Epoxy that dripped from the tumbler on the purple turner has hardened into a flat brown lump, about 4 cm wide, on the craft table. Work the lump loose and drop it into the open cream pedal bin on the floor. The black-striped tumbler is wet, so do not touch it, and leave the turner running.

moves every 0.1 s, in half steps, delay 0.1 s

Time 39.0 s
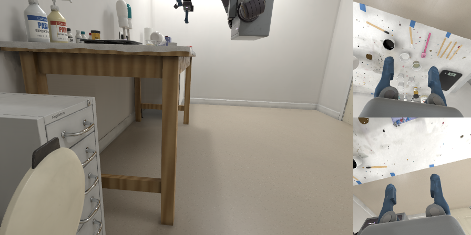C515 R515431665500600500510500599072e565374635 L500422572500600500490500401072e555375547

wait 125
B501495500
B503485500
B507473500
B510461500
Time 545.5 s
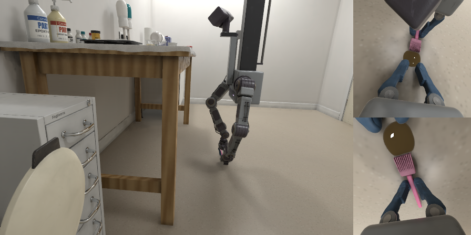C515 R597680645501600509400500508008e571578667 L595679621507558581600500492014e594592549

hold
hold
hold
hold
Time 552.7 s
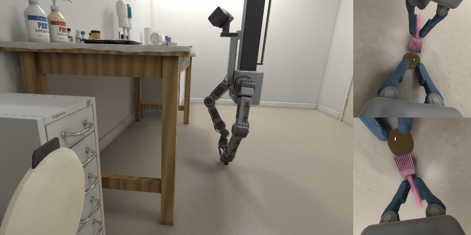C515 R596678643500600501400500508008e568576670 L595679621507557582600500492014e594592549

hold
hold
hold
hold
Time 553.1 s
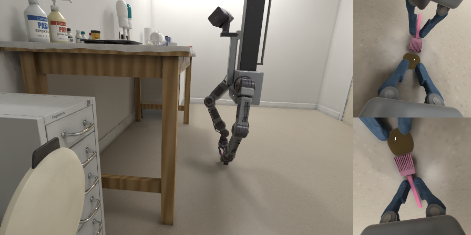C515 R596678643500600501400500508008e568576670 L595679621507557582600500492014e594592549

hold
hold
hold
hold
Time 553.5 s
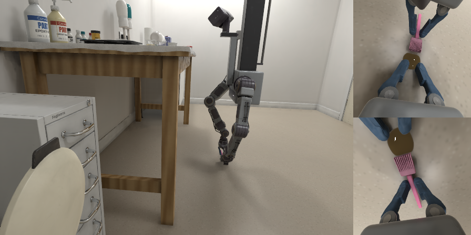C515 R596678643500600501400500508008e568576670 L595679621507557582600500492014e594592549

hold
R498502508504500500500
R499502513512500499500
R500504515516500499500
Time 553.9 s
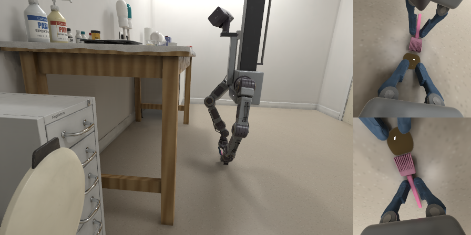C515 R596678644500600502400500508008e568577670 L595679621507557582600500492014e594592549

R500506513516500499500
R498506508513500500500
R498506504
R498504499
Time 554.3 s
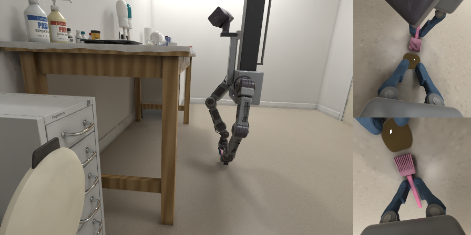C515 R597679645501599511400500508008e570578667 L595679621507557582600500492014e594592549

R497502497
R496500494
Re505504503
R497500497
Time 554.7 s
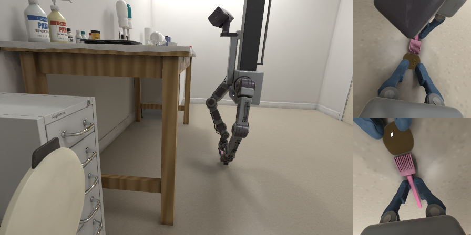C515 R597679644501599512400500508008e571578666 L595679621507557582600500492014e594592549

R497500497e507508510
Re506506507
hold
hold
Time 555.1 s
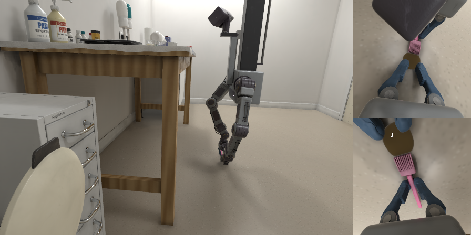C515 R597679644501599512400500508008e572579667 L595679621507557582600500492014e594592549

hold
hold
hold
hold
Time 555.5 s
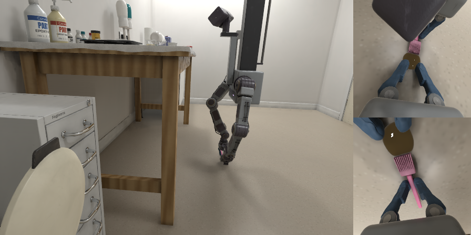C515 R597679644501599512400500508008e572579667 L595679621507557582600500492014e594592549

hold
hold
hold
hold
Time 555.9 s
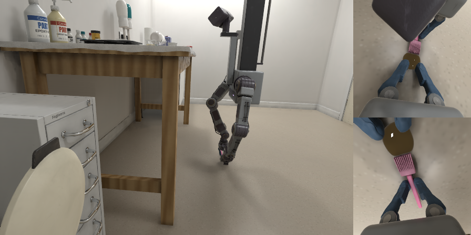C515 R597679644501599512400500508008e572579667 L595679621507557582600500492014e594592549

hold
hold
hold
hold
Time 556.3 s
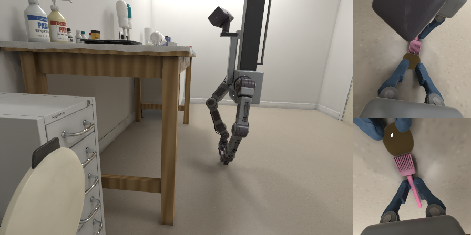C515 R597679644501599512400500508008e572579667 L595679621507557582600500492014e594592549

hold
hold
hold
hold
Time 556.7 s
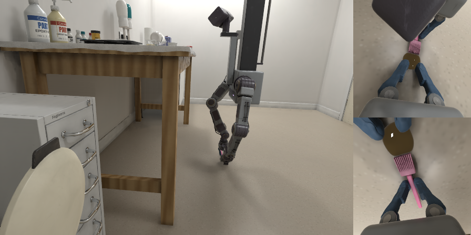C515 R597679644501599512400500508008e572579667 L595679621507557582600500492014e594592549

hold
hold
hold
hold
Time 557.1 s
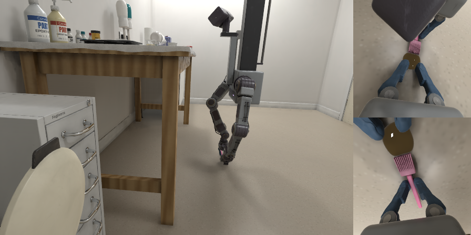C515 R597679644501599512400500508008e572579667 L595679621507557582600500492014e594592549

hold
R498500495496500500500
R498502495493500501500
R498502495490500502500
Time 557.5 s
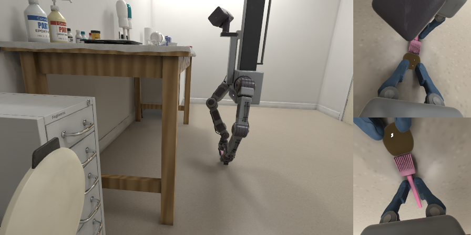C515 R597680644501599512400500508008e572579667 L595679621507557582600500492014e594592549

R496500494488500501500
R496500494488500501500
R496498494488500501500
R496498494489500499500
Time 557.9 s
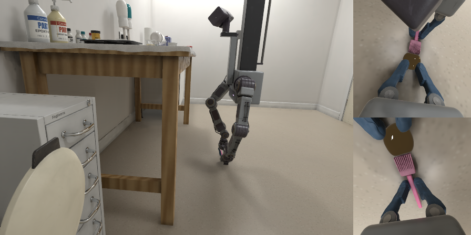C515 R597680644500600506400500508008e571579669 L595679621507557582600500492014e594592549

R498496495491500500500
R496494494
R497494492495500502500
R497492492496500500500
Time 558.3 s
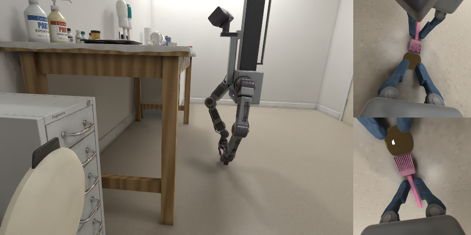C515 R597679643500600503400500508008e570578671 L595679621507557582600500492014e594592549

R497492492
hold
hold
hold
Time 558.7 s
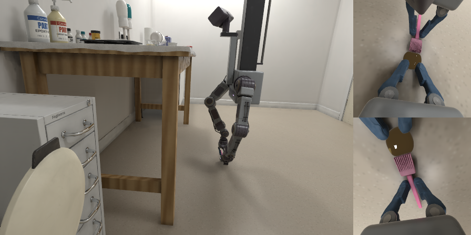C515 R596678643500600502400500508008e569578671 L594679621507557582600500492014e594592549

hold
hold
hold
hold
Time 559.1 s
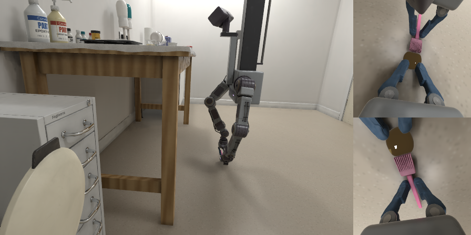C515 R596678643500600502400500508008e569578671 L594679621507557582600500492014e594592549

hold
hold
hold
hold
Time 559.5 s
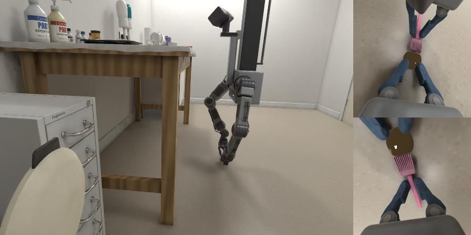C515 R596678643500600502400500508008e569578671 L594679621507557582600500492014e594592549

hold
hold
hold
hold
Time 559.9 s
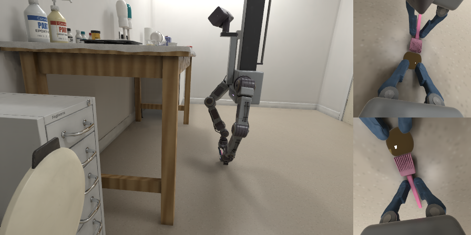C515 R596678643500600502400500508008e569578671 L594679621507557582600500492014e594592549

hold
hold
hold
hold
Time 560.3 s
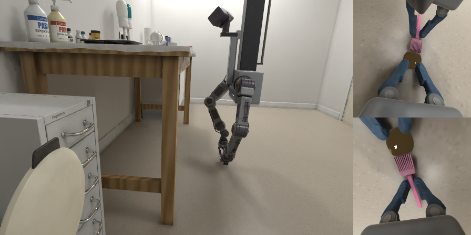C515 R596678643500600502400500508008e569578671 L594679621507557582600500492014e594592549

hold
hold
hold
hold
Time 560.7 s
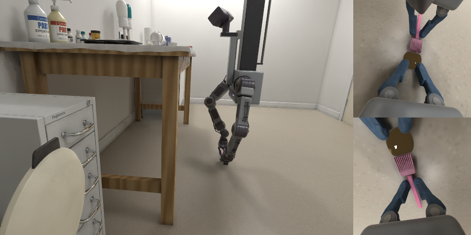C515 R596678643500600502400500508008e569578671 L594679621507557582600500492014e594592549

hold
R499494493
R498492490500500500500 L498504504
R499490488
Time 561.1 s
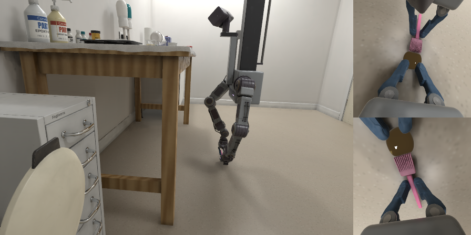C515 R596678643500600502400500508008e569578671 L594679621507557582600500492014e594592549

R499490488502500501500 L498502504
R500490487 L499502502
R500490487 L499502502
R498492495503500499500 L498500499
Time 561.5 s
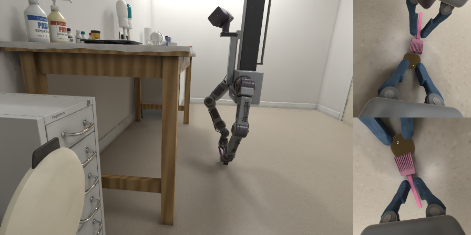C515 R596676641500600503400500508008e569577670 L594679621507557582600500492014e594592549

R499492497
R499496497503500499500 L499500497
hold
hold
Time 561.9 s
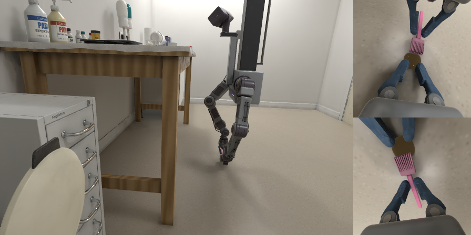C515 R596675641500600504400500508008e568577669 L594679621507558581600500492014e594592549

hold
hold
hold
hold
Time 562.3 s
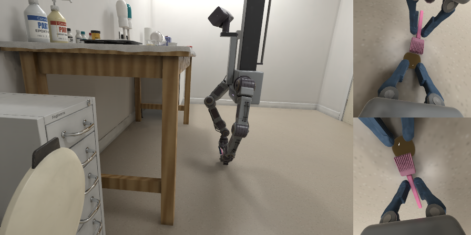C515 R596675641500600504400500508008e569577669 L594679621507558581600500492014e594592549

R501500498
R502500496
hold
hold
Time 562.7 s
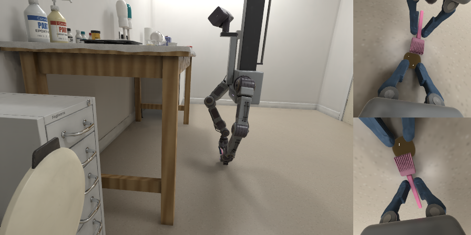C515 R596675640500600504400500508008e569577669 L594679621507558581600500492014e594592549

hold
hold
hold
hold
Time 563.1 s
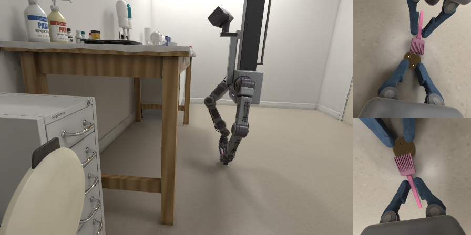C515 R596675640500600504400500508008e569577669 L594679621507558581600500492014e594592549

hold
hold
hold
hold
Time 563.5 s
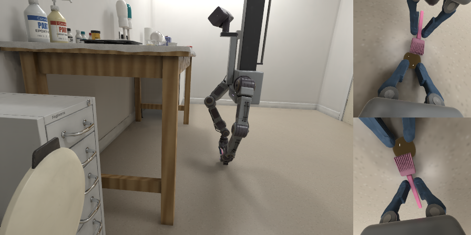C515 R596675640500600504400500508008e569577669 L594679621507558581600500492014e594592549

hold
hold
hold
hold
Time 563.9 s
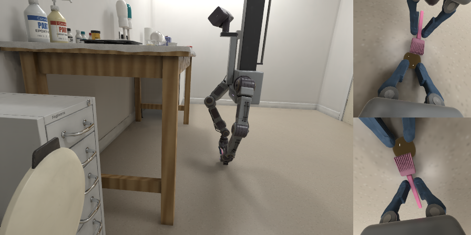C515 R596675640500600504400500508008e569577669 L594679621507558581600500492014e594592549

hold
hold
hold
hold
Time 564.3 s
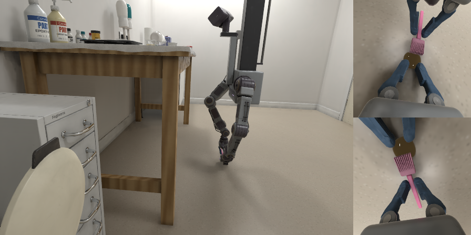C515 R596675640500600504400500508008e569577669 L594679621507558581600500492014e594592549

hold
hold
hold
hold
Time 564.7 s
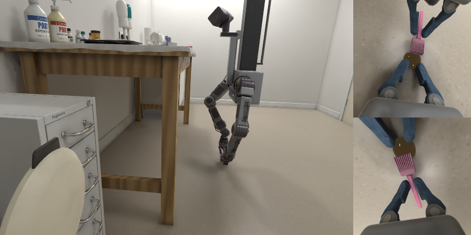C515 R596675640500600504400500508008e569577669 L594679621507558581600500492014e594592549

hold
R499502511504500500500 L497500497500500500486
R499502522509500500500 L497498492
R500506529512500499500 L497498492
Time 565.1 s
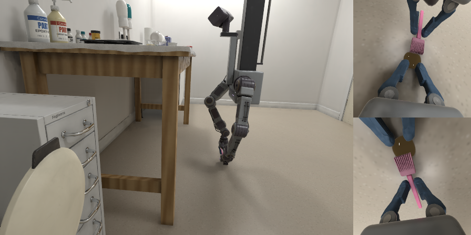C515 R596675641500600505400500508008e569577669 L594679621507558581600500492014e594592549

R501510527513500500500 L498500495
R501516518513500500500
R502516510512500499500
R501514503 L501502503
